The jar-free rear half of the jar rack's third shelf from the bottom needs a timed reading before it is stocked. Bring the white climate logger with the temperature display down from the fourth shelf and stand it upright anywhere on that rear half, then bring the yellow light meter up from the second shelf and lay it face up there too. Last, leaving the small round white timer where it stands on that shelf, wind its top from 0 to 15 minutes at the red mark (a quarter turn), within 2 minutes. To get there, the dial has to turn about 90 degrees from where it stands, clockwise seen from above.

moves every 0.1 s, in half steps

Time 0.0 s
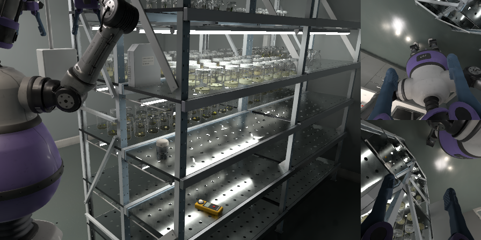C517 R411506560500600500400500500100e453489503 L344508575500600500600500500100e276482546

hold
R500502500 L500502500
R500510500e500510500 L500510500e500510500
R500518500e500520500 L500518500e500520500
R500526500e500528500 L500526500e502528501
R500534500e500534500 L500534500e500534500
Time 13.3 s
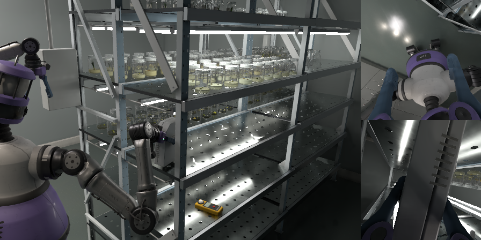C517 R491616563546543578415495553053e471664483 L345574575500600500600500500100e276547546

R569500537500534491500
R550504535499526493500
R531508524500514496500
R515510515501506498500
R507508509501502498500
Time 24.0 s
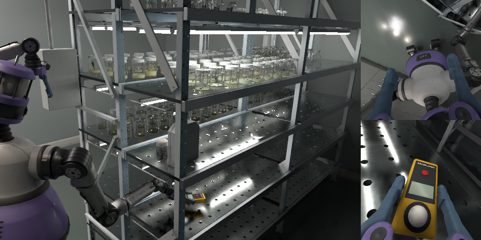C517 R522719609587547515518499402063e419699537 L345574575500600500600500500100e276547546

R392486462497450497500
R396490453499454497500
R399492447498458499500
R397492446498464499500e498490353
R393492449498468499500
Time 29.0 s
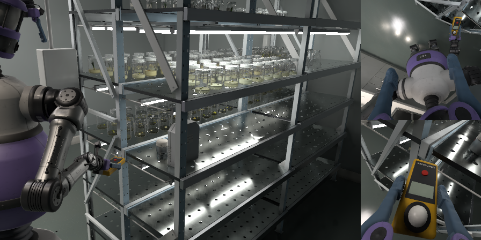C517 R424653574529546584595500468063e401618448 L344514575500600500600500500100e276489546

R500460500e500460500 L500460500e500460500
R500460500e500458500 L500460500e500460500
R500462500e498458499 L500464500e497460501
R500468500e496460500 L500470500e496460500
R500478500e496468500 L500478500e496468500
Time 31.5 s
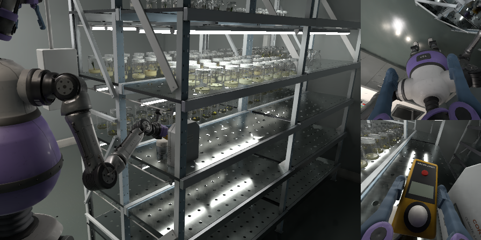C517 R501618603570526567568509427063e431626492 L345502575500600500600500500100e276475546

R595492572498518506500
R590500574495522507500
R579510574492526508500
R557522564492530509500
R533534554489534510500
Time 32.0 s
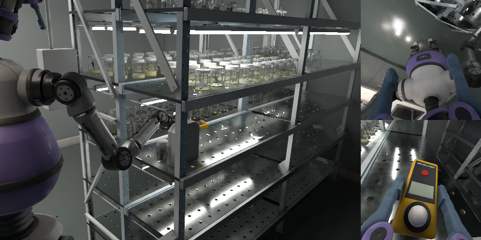C517 R522621622581535547547508412063e440623525 L345502575500600500600500500100e276475546

R509550545486536511500
R491560540485538513500
R480568531487536514500
R475568522489530510500e472472575
R478556515492520508500
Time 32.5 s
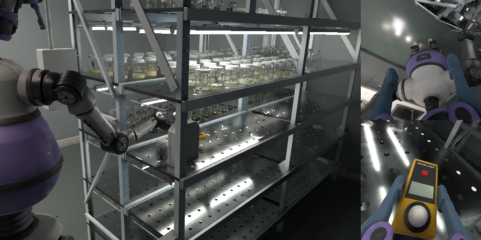C517 R520638630587548515516501401063e433616551 L345502575500600500600500500100e276475546

R486538507496510505500
R493526501499504502500
R496518500
R498512499499500502500
R500506500499500502537
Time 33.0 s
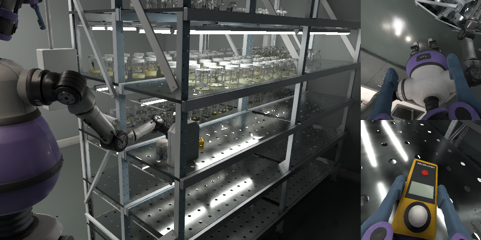C517 R518644631586549511513500401063e432615554 L344502575500600500600500500100e276475546

hold
hold
hold
hold
hold
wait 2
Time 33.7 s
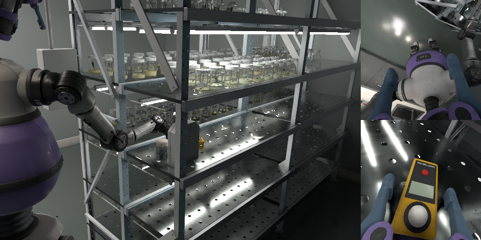C517 R518644631586550511513500401100e432615555 L345502575500600500600500500100e276475546

R504478502501498498500
R514458504503494497500
R538454503508484497500
R555460504511476496500
R543470497509474495500
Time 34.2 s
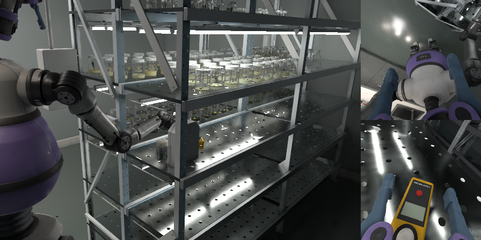C517 R527634631585546526526505404100e436615551 L345502575500600500600500500100e276475546

R513478486507476494490
R468474469507476494500
R433470453504476495500e474550408
R415472446502476496500e466546402
R408478447501476498500e471536402
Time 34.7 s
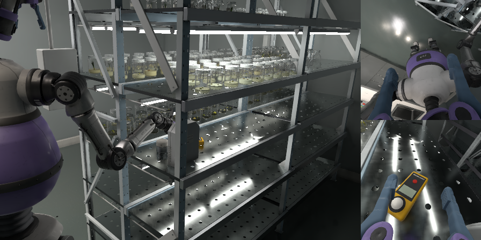C517 R513627620578541547548508413090e434625530 L345502575500600500600500500100e276475546

R407490453502470501500e480524395
R411500459501466503500e492512394
R427502468501470503500e499504412
R447504477500480504500
R472504490501490503500
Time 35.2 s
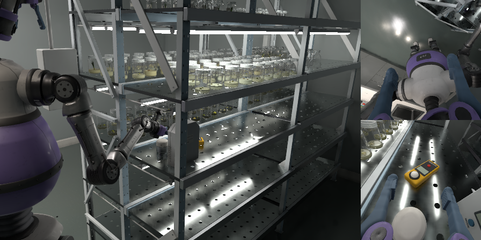C517 R493626611564542565568510427090e431628505 L344502575500600500600500500100e276476546

R490502498
L500500500
hold
R498502499499498502500
R484508497496488500500
R469512491492478499500
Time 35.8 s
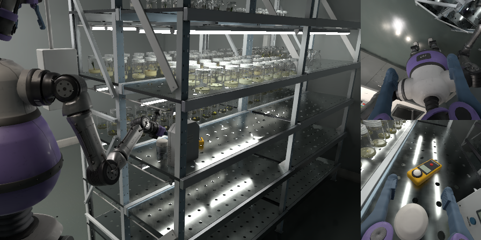C517 R491627611561543567571509430090e432628502 L344502575500600500600500500100e276475546

R467514486488472502500
R469516482486468503500e566458439
R474518480484468502500e584440436
R478516480484470502500e591428446
R483516484486474503500e582428462
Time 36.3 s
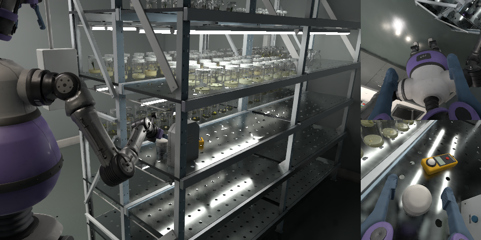C517 R483631606540553575588502452090e451615486 L344502575500600500600500500100e276475546

R491516492488480502500e559444480
R498516499491488500500
R502514505495492502500
R503508503
R502502501
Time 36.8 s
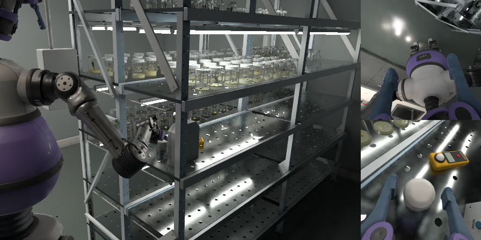C517 R482635606531558575593500462090e460606484 L344502575500600500600500500100e276475546

hold
R500500500500500500460
R500500500500500500460
R500500500500500500460
R500500500500500500460
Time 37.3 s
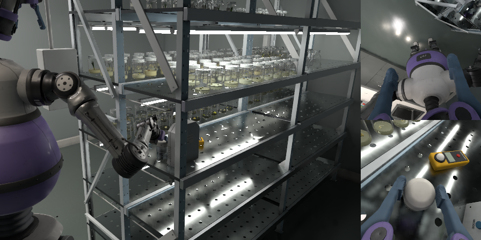C517 R482635606530559575593500462059e460606484 L344502575500600500600500500100e276475546

R500500500500500500480
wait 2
R500506500
R499512502e506494501
R499518502e511490500
R500522500e508492501
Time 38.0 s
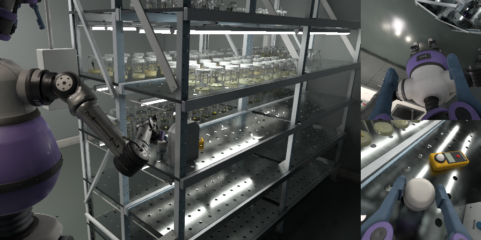C517 R482635606531557576593500462059e462604484 L344502574500600500600500500100e276475546

hold
hold
hold
R500526500
R500530500496502500500
R503530499496516500500
